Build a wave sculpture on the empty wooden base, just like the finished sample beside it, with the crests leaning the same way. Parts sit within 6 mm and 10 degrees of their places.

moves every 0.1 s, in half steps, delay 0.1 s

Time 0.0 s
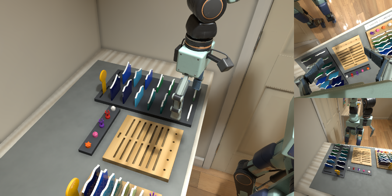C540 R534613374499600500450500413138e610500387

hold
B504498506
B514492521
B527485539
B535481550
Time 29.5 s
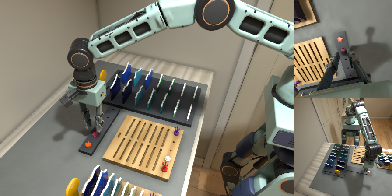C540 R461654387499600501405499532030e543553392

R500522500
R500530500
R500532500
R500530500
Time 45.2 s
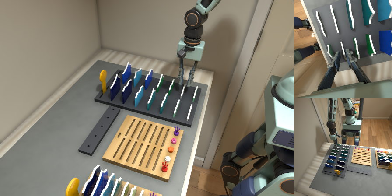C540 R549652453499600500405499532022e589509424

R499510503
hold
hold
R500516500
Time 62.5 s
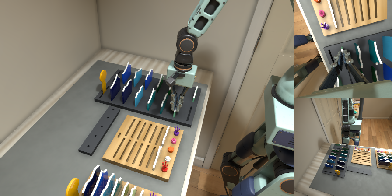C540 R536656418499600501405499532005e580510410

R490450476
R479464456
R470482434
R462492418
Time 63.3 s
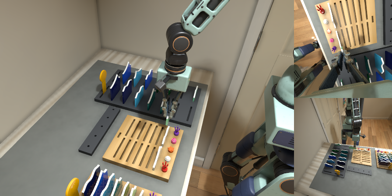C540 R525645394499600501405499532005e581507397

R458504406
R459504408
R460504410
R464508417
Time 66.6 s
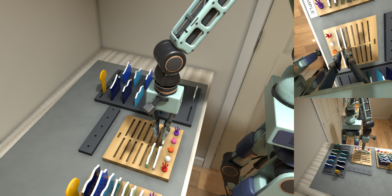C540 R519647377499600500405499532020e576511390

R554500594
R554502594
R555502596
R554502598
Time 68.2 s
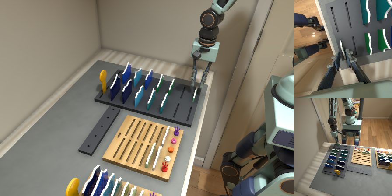C540 R562651450499600500405499532022e598505423

hold
hold
hold
R500514500
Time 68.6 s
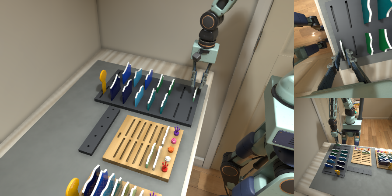C540 R562652450499600501405499532022e597506423

R500528500
R500532500
R500526500
R500514500
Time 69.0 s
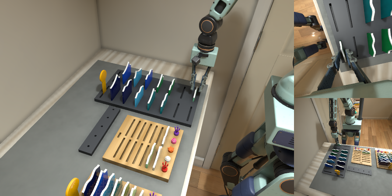C540 R562656450500600500405499532022e594508426

hold
hold
R500500500500500500478
hold
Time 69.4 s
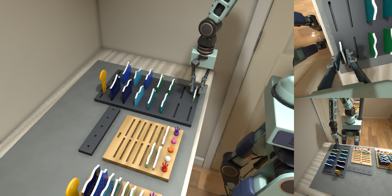C540 R562658450499600501405499532022e592509427

hold
hold
hold
hold
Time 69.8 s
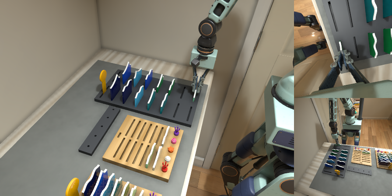C540 R562658450499600501405499532005e592509427

hold
hold
R500486500
R500468500
R499448496
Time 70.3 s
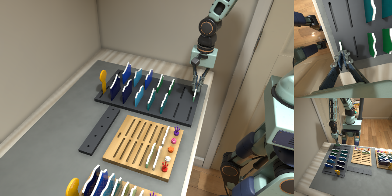C540 R562656450499600501405499532005e593509426

R496438493500498500500
R487442481500480500500
R479458467500456500500
R468472454500434500500
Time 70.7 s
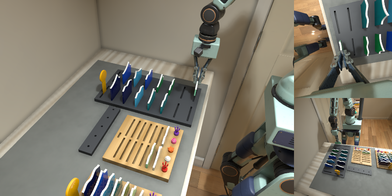C540 R560644447499600501402499522005e601503418

R462482443499418498500
R461492439499408498500
R461500439498406501500
R461504439498406501500
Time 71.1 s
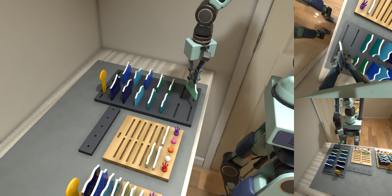C540 R552641434500600501408500460005e602501414

R461506439498406501500e484508514
R459506440498404501500
R460506442498406501500
R459506440500404500500
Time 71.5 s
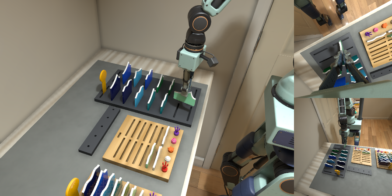C540 R543642421500600501457500410005e598503416

R459506440500404500500
R460506442498406501500
R458506442498406501500
R458506442498406501500
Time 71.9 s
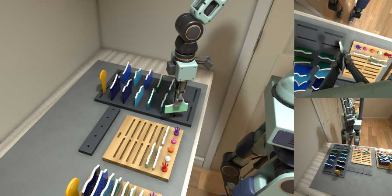C540 R534643408500600501528501404005e591506418

R457506440500404500500
R457508440499408503500e458532520
R459512440499412503500e456538519
R465522451499436503500
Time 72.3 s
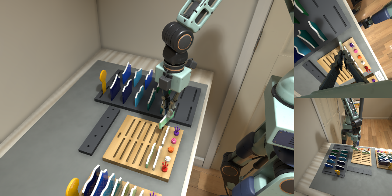C540 R524645395499600500584501445005e582512422

R473530463501466502500
R484530478500484500500
R495524491
R500512500
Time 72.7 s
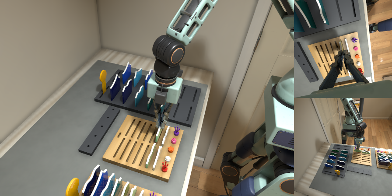C540 R519651388500600501595501468005e573520423

R503504501
hold
hold
R500504500
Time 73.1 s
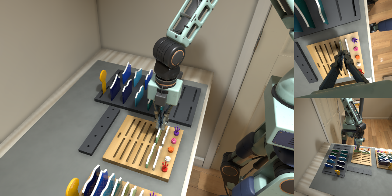C540 R519652389499600500595501468005e572520423

R500506500
R500510500
R500514500
R500518500
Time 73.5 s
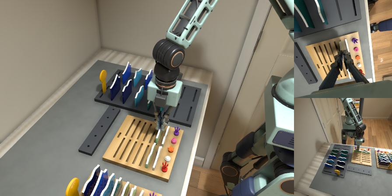C540 R519654389499600500595501467005e571521423

R500520500
R500514500
R500504500
hold
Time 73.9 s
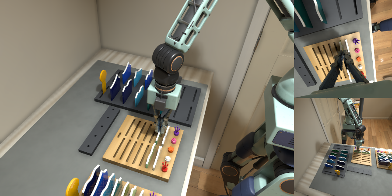C540 R519657389499600500595501467005e569523422

hold
R500502500500500500510
R500502500500500500506
hold
hold
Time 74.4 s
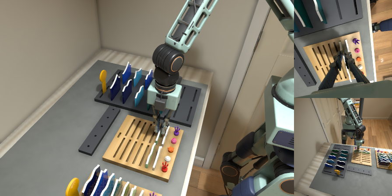C540 R519657389499600500595501467012e569523422

R500492500
R500480500
R499466504
R501452508
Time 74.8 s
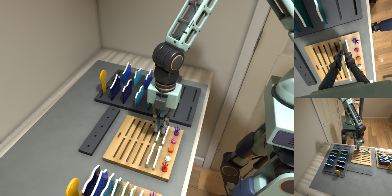C540 R519655389499600500595501467012e570522422

R501448521
R502454537
R502466556500500500510
R502476571
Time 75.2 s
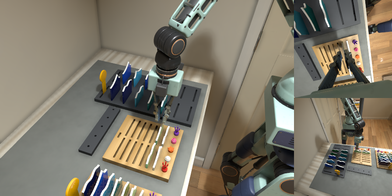C540 R520645393499600500595501467012e578516424

R501484586e533498542
R502492596
R502498602
R502500602
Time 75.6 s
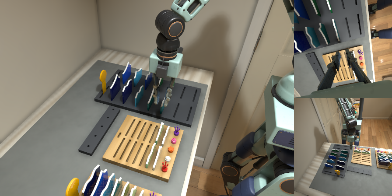C540 R520641412499600500595501468022e586515432

R504502602
R504502602
R504500602
R502500602
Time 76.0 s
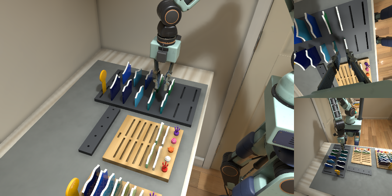C540 R522641434499600500595501468022e592518441

R504504600e519526544
R504510594e516528543
R502520577
R501532554
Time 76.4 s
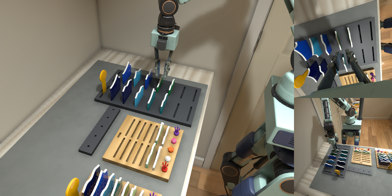C540 R523642456499600500595501467022e596523450

R501534527
R500528513
R499518503
hold
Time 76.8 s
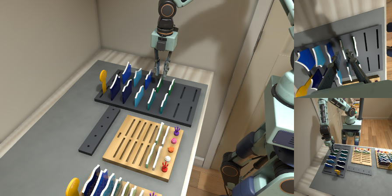C540 R523648464499600500595501467022e595528455

R501502497500500500500
hold
R500500500
R500506500
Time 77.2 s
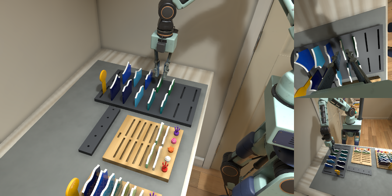C540 R523649464499600500595501467022e594528455

R500520500
R500530500
R500530500
R500520500
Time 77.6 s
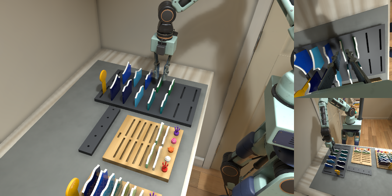C540 R523653464499600500595501467022e593530456

hold
hold
R500498500500500500478
hold
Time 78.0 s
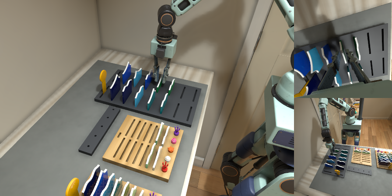C540 R523656464499600501595501467022e592531456

R500500500
hold
hold
hold
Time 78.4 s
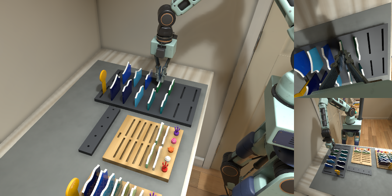C540 R523656464499600500595501467005e592531456

hold
hold
R500488500
R500470500
R500444500
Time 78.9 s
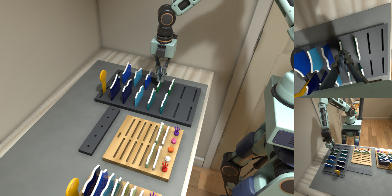C540 R523655464499600500595501467005e592531456

R500424500
R499422498
R497432491
R495448472
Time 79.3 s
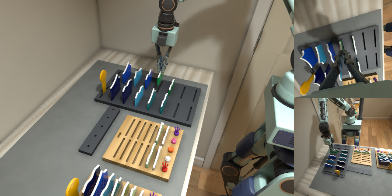C540 R523640463499600501595501467005e597524452

R492458452
R488476432e496482474
R486488418e487486475
R484500406
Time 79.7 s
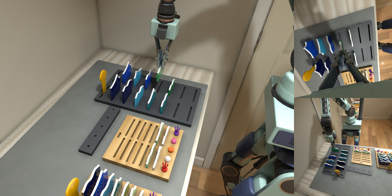C540 R521631454499600501595501467005e598518446

R483504398
R482508396
R484510394
R482512396
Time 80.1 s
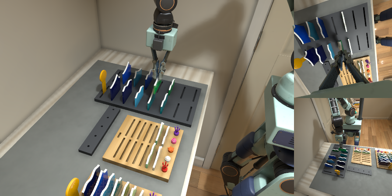C540 R517632432499600501595501467005e592516438

R482512394
R482510394e460508469
R482510394
R482510394
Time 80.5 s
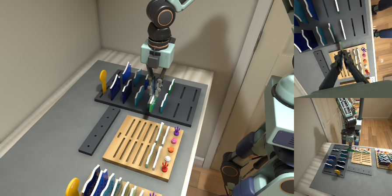C540 R513634409499600501595501467005e583516431

R482510394
R482512396
R483516398
R485524410
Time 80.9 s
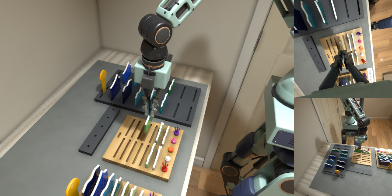C540 R509637386499600500595501467005e573519421

R488530426
R492538446e463528478
R494544464
R497538484
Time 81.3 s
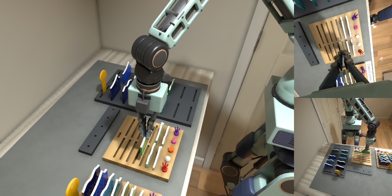C540 R506643369499600501595501467005e564524413

R499526496
R502512499
hold
hold
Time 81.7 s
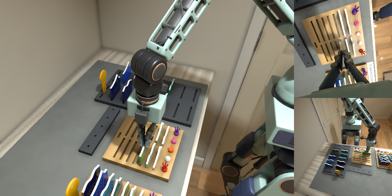C540 R506649367499600500595501467005e561527412

hold
R498502501
R498506501
R500510500
R500514500
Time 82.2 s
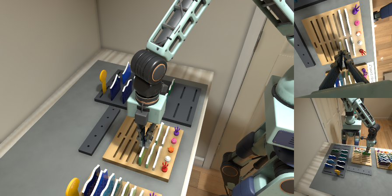C540 R505650367499600500595501467005e560528412

R500518500
R500518500
R502512499
hold
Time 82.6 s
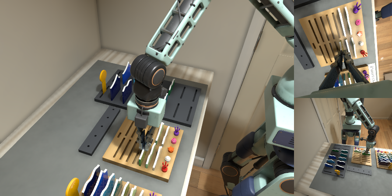C540 R505654367499600500595501467005e559529411

hold
hold
R500500500500500500510
R500500500500500500506
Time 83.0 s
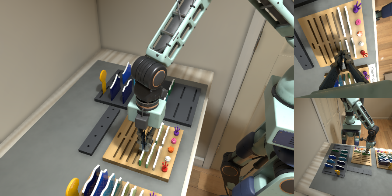C540 R506654367499600500595501467005e559529411

hold
hold
R498494501
R498480501
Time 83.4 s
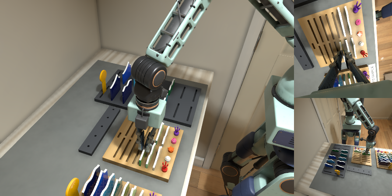C540 R506654367499600500595501467012e559529411

R502466506
R505456515
R511456532
R517466551
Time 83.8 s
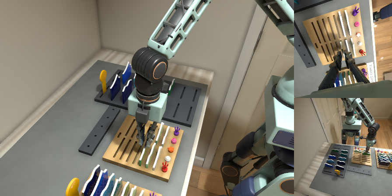C540 R506647368499600500595501467012e562526413

R521478571499500498510
R528490590
R531500599e545484553
R535506604e545488554
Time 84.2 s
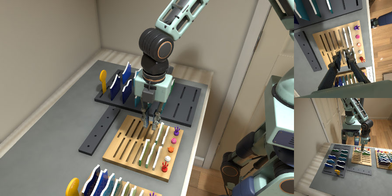C540 R511642383499600500595501467021e571520420

R533508605e544490549
R533510605e542492545
R533512607e544496544
R533510607e544498542
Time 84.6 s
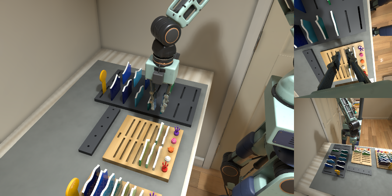C540 R518644406499600500595501467022e581517431

R535510604e543500541
R533510605e541502541
R532510603e539506540
R532510603e538508538
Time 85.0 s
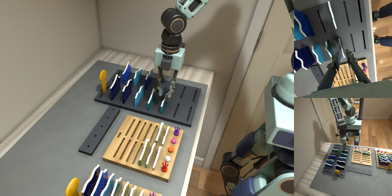C540 R526646430499600500595500467022e591518441

R528512590e532512534
R523514577
R517516551
R508520525
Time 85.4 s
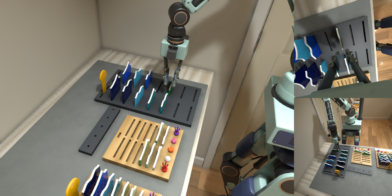C540 R533649450500600500595500467022e598520449

R503518508
hold
hold
hold
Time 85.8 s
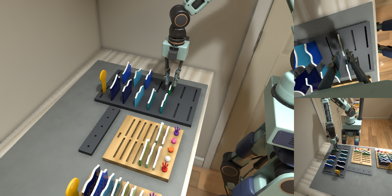C540 R534652453500600500595500467022e598522451

hold
R498510501
R498520501
R499524498
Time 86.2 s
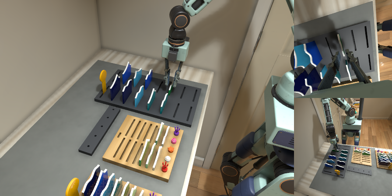C540 R534653453500600500595500467022e598522451

R499518498
R500510500
hold
R500500500
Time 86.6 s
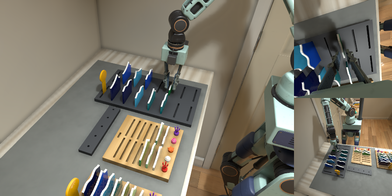C540 R534657453500600500594500467022e596524452

R500500500500500500478
hold
R500500500
hold
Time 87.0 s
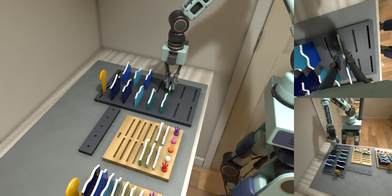C540 R534657453500600500594500467007e596525452

hold
hold
hold
hold
R500488500
